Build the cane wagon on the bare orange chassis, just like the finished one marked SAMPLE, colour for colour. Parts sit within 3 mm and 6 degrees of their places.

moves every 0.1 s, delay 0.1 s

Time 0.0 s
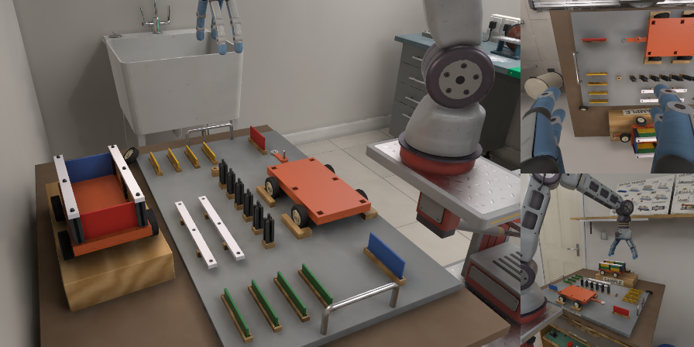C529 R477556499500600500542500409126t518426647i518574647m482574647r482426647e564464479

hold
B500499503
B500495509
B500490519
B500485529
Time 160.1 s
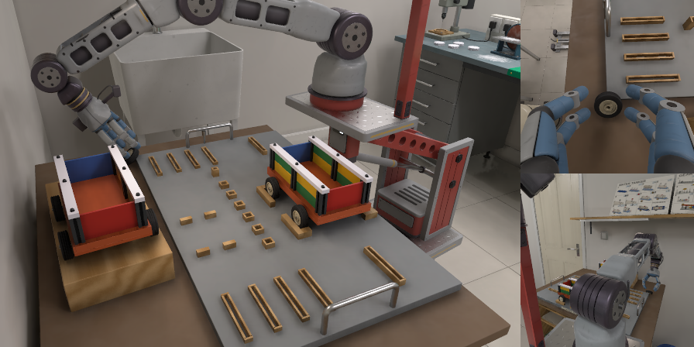C529 R415624508553582523541499409052t518466646i518534647m482534647r482466647e462537527

hold
hold
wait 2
R499500499
hold
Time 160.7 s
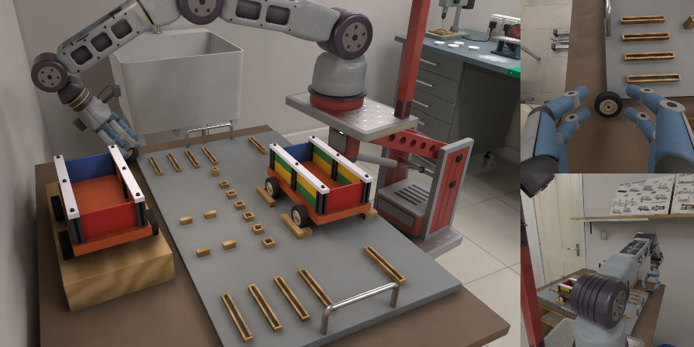C529 R415624507553582523541500409052t518466646i518534647m482534647r482466647e462537526

hold
hold
R500506498501500499500
R500513497
R500517498501500499500
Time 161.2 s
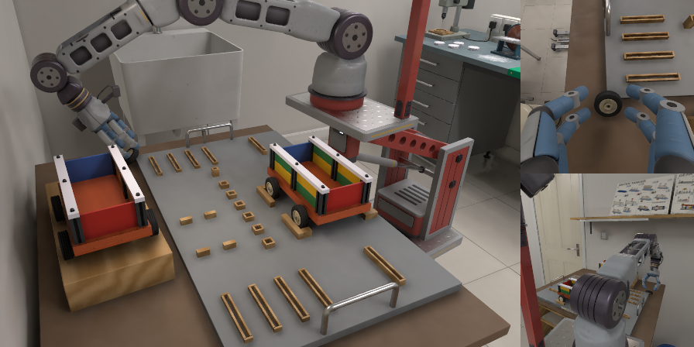C529 R414625507553582524541500409052t518466646i518534647m482534647r482466647e462538526

R500515500
R500511500
R500507500
R499502500
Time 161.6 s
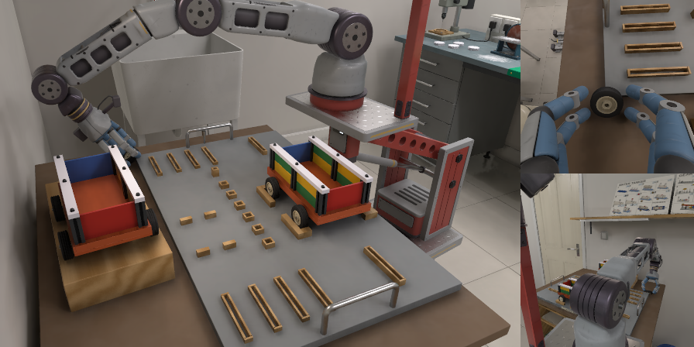C529 R414631507554581524541500409052t518466646i518534647m482534647r482466647e461544525

hold
R500500500
Rt500501500i500498500m500498500r500502500
Rt500505500i500495500m500494500r500506500
Rt500508500i500491500m500491500r500509500
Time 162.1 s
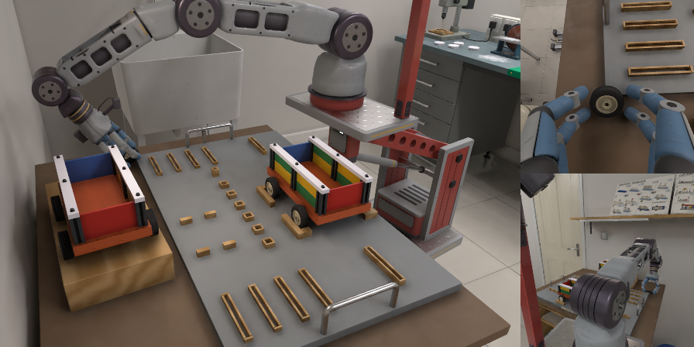C529 R414631507554581524541500409052t518466646i518534647m482533647r482466647e461544525

Ri500495500m500495500r500506500
Ri500495500m500495500r500506500
Rt500500501i500499499m500498499r500502499
Rt500510497i500484495m500484495r500516495
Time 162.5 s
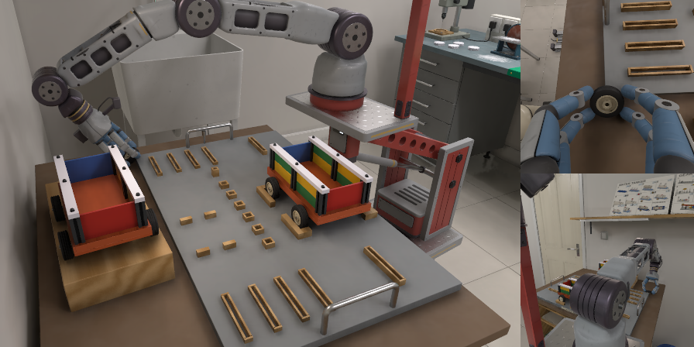C529 R414631507554581524541500409038t518474646i518527647m482526647r482474647e461544525

Rt500519493i500472489m500472489r500528489
Ri500474491
hold
hold
R500491500
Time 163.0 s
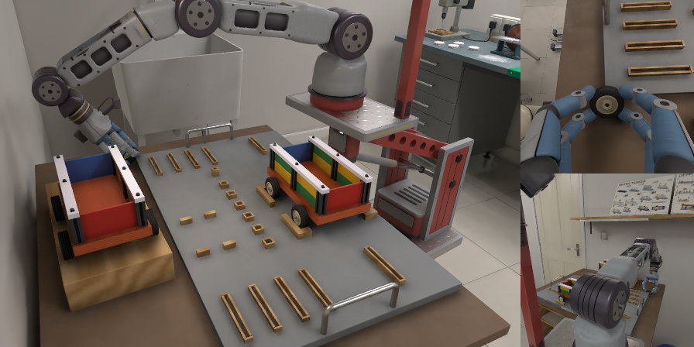C529 R414631507554581524541500409030t519477646i518523645m482523646r482477646e461544525

R501479500i500477491
R505464499500502501500
R512457497501505502500
R527453494502512505500
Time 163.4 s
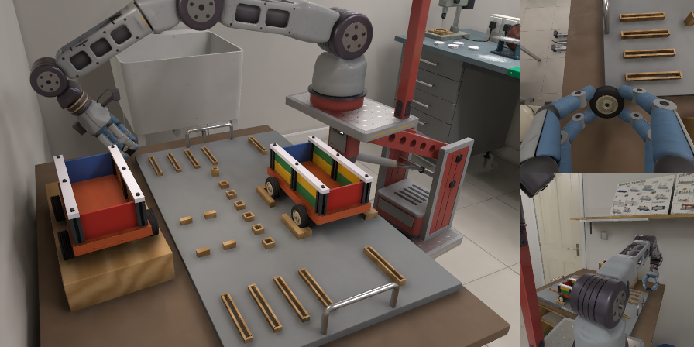C529 R415624507553581524540500408030t519477646i518523645m482523646r482477646e462538526

R542457490504518508500
R556465488504523511500i500475491m500474490r500527489
R563475485505526513500t499519493i500472489m500471488r500530487
R568483486505528513500t499522491i500469486m500468485r500534484
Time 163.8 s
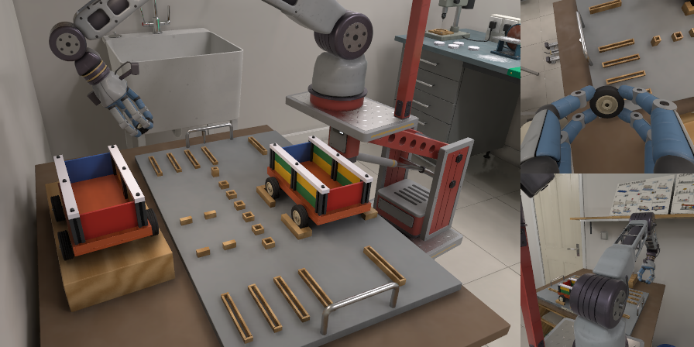C529 R430608503549586516519508402030t519477646i518523645m482522646r482477646e475509528

R569490484505529513500i500468485m500467484r500535483
R570495485505530513500t500522491m500467485r500534484
R570498484505530514500i500469486m500468485
R570502484505529514500
